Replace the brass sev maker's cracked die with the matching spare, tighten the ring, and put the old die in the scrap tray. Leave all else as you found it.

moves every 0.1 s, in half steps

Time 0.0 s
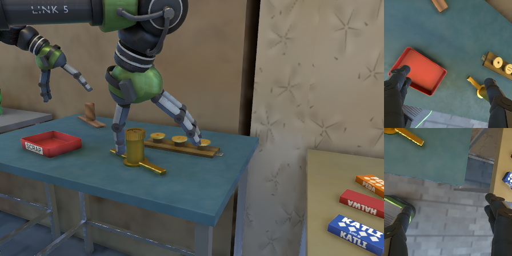C515 R484538368526594521596477486126t500425646i512574647m488574647e411480311 L396532472524594523597477494126t500575645i512426647m488426647e316485390

R498498499 L498498499
B502499500
B508496500
B516492500
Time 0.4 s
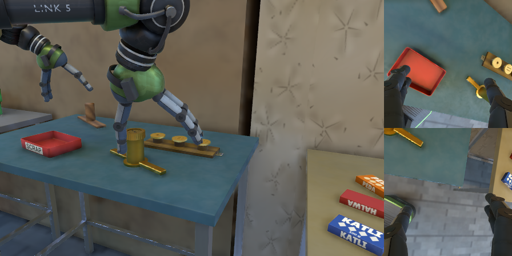C515 R485537368526594521596476486126t500425646i512574647m488574647e412480311 L397532473524594523597477494126t500575645i512426647m488426647e317485390

B525487500
B532483500
B539480500
B545477499
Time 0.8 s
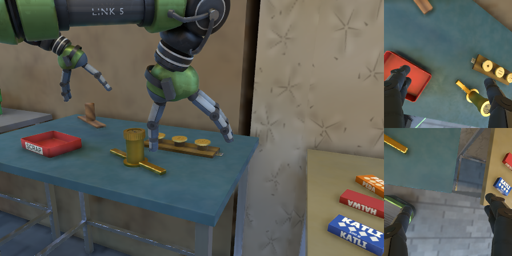C515 R502538373526594521596477486126t500425646i512574647m488574647e426480315 L414532477524594523597477494126t500575645i512426647m488426647e331485394

B549475499
B552473500
B554472500
B556471500
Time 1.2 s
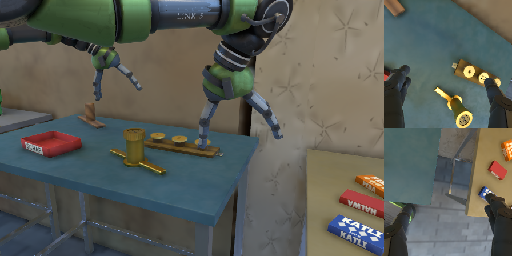C515 R526538379526594521596477486126t500425646i512574647m488574647e450480322 L439532484524594523597477494126t500575645i512426647m488426647e355485401

B556472499
B554473499
B551474499
B547475500
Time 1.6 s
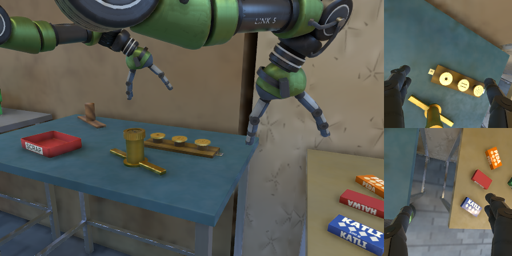C515 R552538385526594521596477485126t500425646i512574647m488574647e475480328 L464532491524595523597477494126t500575645i512426647m488426647e380485407

B542478500
B536482500
B529485500
B522489500
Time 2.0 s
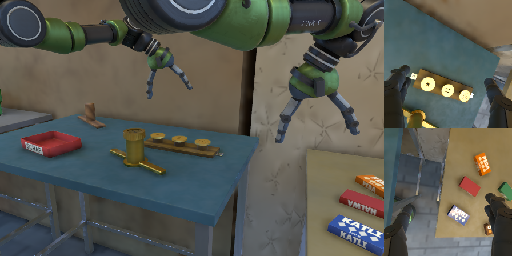C515 R567538389526594521596477485126t500425646i512574647m488574647e492480333 L480532495524594523597477494126t500575645i512426647m488426647e398485412

B514493500
hold
hold
hold
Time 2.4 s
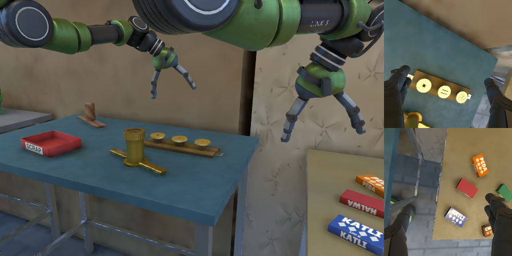C515 R569538390526594521596477485126t500425646i512574647m488574647e496480334 L482532495524594523597477494126t500575645i512426647m488426647e401485413

R482498505502502501500t500508500i500492500m500492500 L486504489505508498500t500491500i500509500m500509500 B501500500
R472502513501506503500t500512500i500488500m500488500 L481514480510518498500t500488500i500512500m500512500
R448506524502512505500t500511500i500489500m500489500 L469524467514528498500t500489500i500511500m500511500
R423504534505516509500t500510499i500490499m500490499 L459528456520536496500t500489499i500511499m500511499
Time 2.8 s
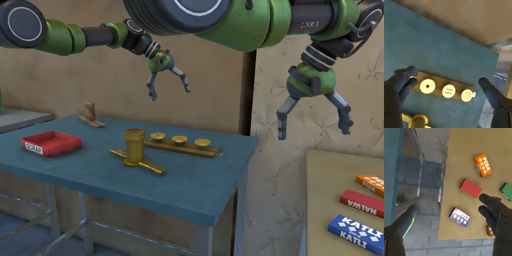C515 R565538393525595520596478482108t500437646i512562647m488562647e494481334 L479534493527593525596477483108t500563646i512438647m488438647e399485410

R394504540506520510500t500511500i500489500m500489500 L448528450522542495500t500489500i500511500m500511500
R375502546508522511500t500511500i500489500m500489500 L442530445525544494500t500489500i500511500m500511500
R366504551507524512500i500495500m500495500 L442530445525546494500t500488500i500512500m500512500
R366504553507526512500t500508500i500494500m500494500 L446532447525546494500t500488500i500512500m500512500
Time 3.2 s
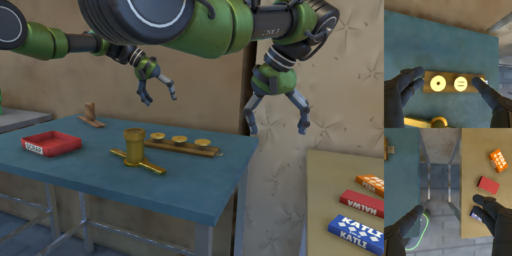C515 R546539400522595521594485469086t500448646i512552647m488552647e484484330 L471539484536588530588478458081t500550646i512452647m488452647e393486401

R367506553506526514500t500502500i500498500m500498500 L448534448524546496500t500489500i500512500m500512500
R367508553506526514500i500499500m500499500 L450534447522546495500t500488500i500512500m500512500
R367508553506526514500t500513499i500490500m500490500 L448534446522546495500t500488500i500512500m500512500
R366506553506526514500t500502500i500497500m500497500 L447532445525546494500t500488500i500512500m500512500
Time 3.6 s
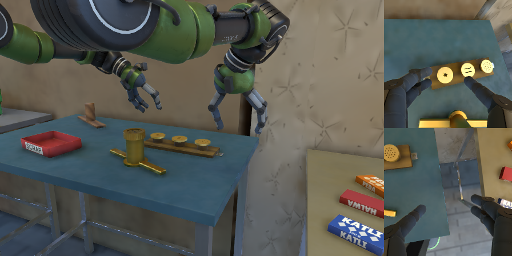C515 R526540409519596520589492456073t500455646i512546647m488546647e474485326 L463544477546584530574483435053t500536646i512465647m488465647e390486394

R364506552506526516500t500509500i500493500m500493500 L447532445525546494500t500488500i500512500m500512500
R366504553506526516500t500495500i500502500m500502500 L446532447525544494500t500496499i500503499m500503499
R366506553506526516500 L446532447524544496500t500486496i500511497m500511497
R366506553505524518500 L448534448524544496500t500497500i500502500m500502500
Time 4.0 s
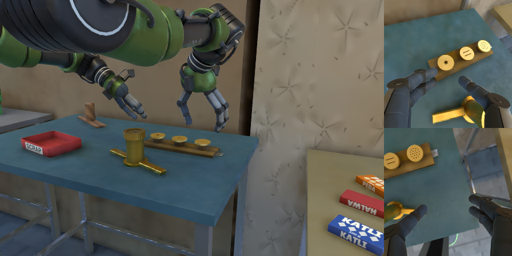C515 R505541418514597520582500443075t500454646i512546647m488546647e469486322 L455549469555578529556491418031t500524644i512475645m488475645e388485388

R366506553505524518500 L448534448524546496500t500488497i500510498m500510498
R367506553503526517500 L448534448524546496500t500502502i500500502m500500502
R366506553503526517500 L448534448524546496500t500494498i500505499m500505499
R366508553500526518500 L448536448524546496500t500505502i500498501m500498501
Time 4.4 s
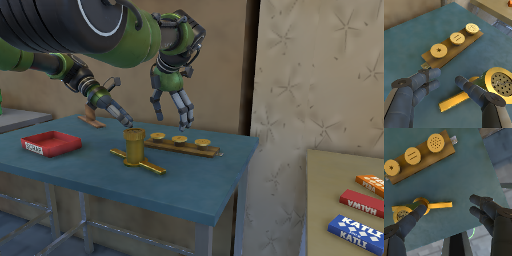C515 R484542427508598520573508432077t500452646i512546647m488546647e467486321 L447555461564573524534502406023t500520644i512479646m488479646e389485384

R366508553502526519500 L449538449524546496500
R367510553500526518500 L451540450522546495500
R375514551501524516500 L454546453522546495500
R390518544502522514500 L458550458522544495500
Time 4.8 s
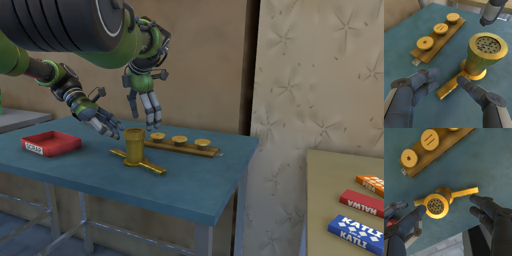C515 R464545435502598519562513423077t500452646i512546647m488546647e467486325 L439562453571568517510513401029t500524645i512478646m488478646e390485383

R418526531501518512500 L468550469517532497500
R448528519500512509500 L481546480
R474524507499508506500 L492532489
hold
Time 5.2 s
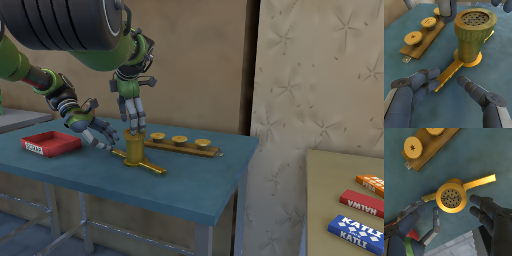C515 R455549439499598518556516419077t500452646i512546647m488546647e466486328 L436568450574566513500519402029t500524645i512478646m488478646e391485385

hold
R499500497502500501500 L499502497
hold
hold
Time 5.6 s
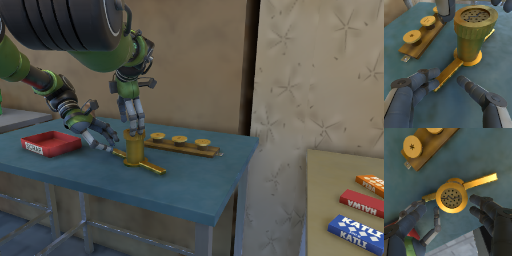C515 R455549439498598519555517418077t500452646i512546647m488546647e466486328 L436569450574567513500519402029t500524645i512478646m488478646e391485386

R506502501493510501500 L507502499502500501500
R513506506484522501500t500505500i500496500m500496500 L515506501
R516514508475532501500t500503500i500498500m500498500 L518512500
R516520508473534500500t500507500i500495500m500495500 L515516501
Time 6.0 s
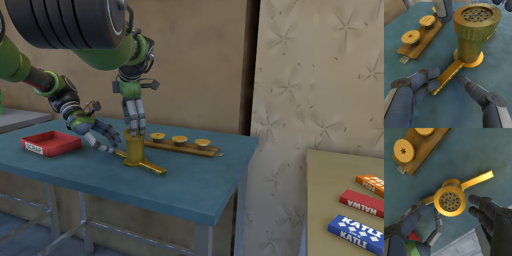C515 R457551440499599510546510412072t500455646i512544647m488544647e466485332 L438570450573567513499520402029t500524645i512478646m488478646e391485386

R511524505476530499500t500499500i500500499m500500499 L509518500
R505526503482524500500t500499500 L503516499
R500518500489522499500i500501500m500501500 L501512498
R499510497496524500500t500505500i500495500m500495500 Lm500499501
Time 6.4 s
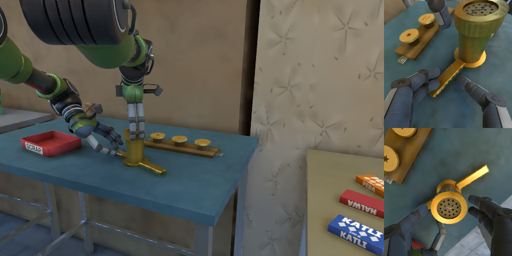C515 R458554440500600501533501406071t500455646i512544646m488544646e466484338 L439572451574566513499520402029t500524645i512478646m488478645e391485388

R501504498498526499500t500503500i500498500m500498500 L498506495499500502500
R501500498500524500500t500509499i500493500m500493500 L499506497m500498502
R500500500500518500500t500503500i500497500m500497500 L499506497
Rt500505500i500495500m500495500
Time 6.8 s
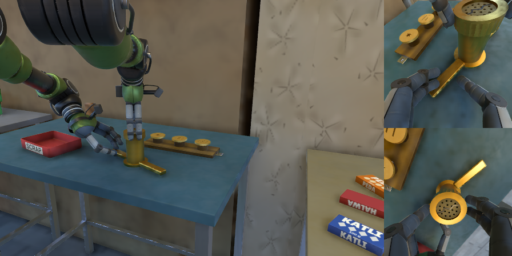C515 R458555440500600500521500402060t500461645i512538646m488538646e465484338 L439572451573567514499521402029t500524645i512478646m488478646e391485388

Rt500500501i500495500m500495500
Ri500495500m500495500
Rt500507499
Rt500521495i500487498m500487498 Lm500497502
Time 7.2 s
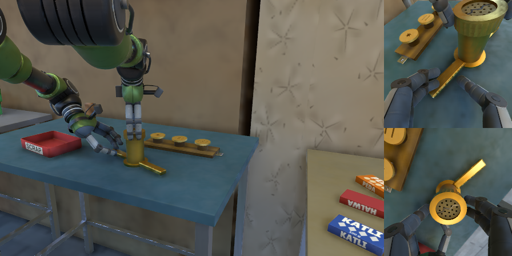C515 R458555440500600500520500402056t500462646i512536647m488536647e465484338 L439572451573567514499521402029t500524645i512478646m488478646e391485388

R500498500500494500500t500532490i500479495m500479495
R499500497498462499500i500478495m500478495 L499510497
R499498497500428500500t500527492 L499514497
R499498497500392500500t500525493i500480496m500480496
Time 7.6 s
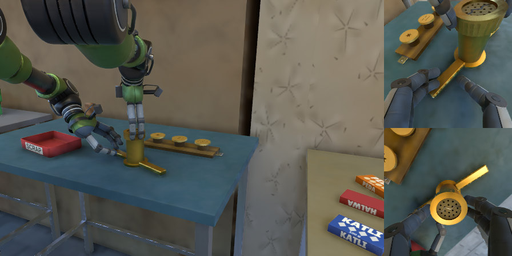C515 R458555440501600499541499409053t500465645i512535646m488535646e466484339 L439572451574566514499521402029t500524645i512478646m488478646e391485388

R499498497502370501500t500523494i500482496m500482496
R499498497501354503500t500522495i500483497m500483497 L499514497m500496502
R499498497501346503500t500522495i500484497m500485497
R499498497501344503500t500521495i500485497
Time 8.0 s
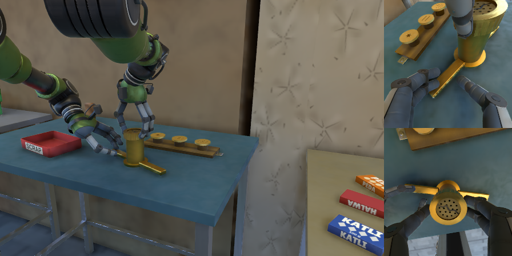C515 R458555440501600500592499462054t500464645i512535646m488535646e468481347 L439572451574566514499522402029t500524645i512478646m488478646e391485388

R499498497499342502500 Lm500496503
R499498497499342502500
R501498498497342501500
R502498496497344501500 Lm500495503
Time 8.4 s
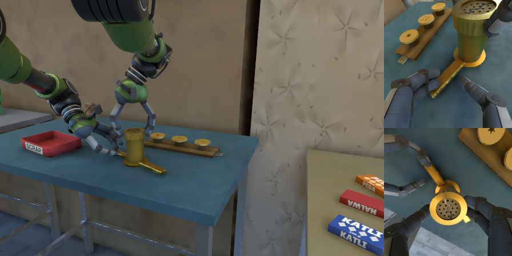C515 R458555440501600502590498544054t500464645i512535646m488535646e469475362 L439572450574566514499522402030t500524645i512478646m488477646e391485388

R502498496497344501500
R502498496496344500500
R502498496496344500500
R502498496496344498500
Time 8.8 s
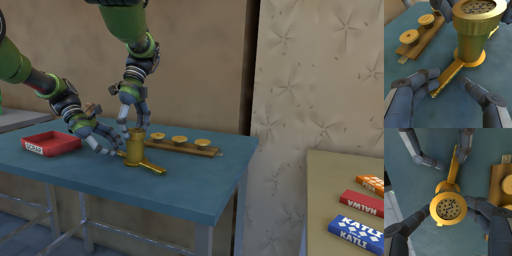C515 R458555440500600502528498596054t500464645i512535646m488535646e466466375 L439572450574566514499522402030t500524645i512478646m488477646e391485388

R501498498496344498500
R503498499499344497500
R503498499499344497500
R503498499499344497500
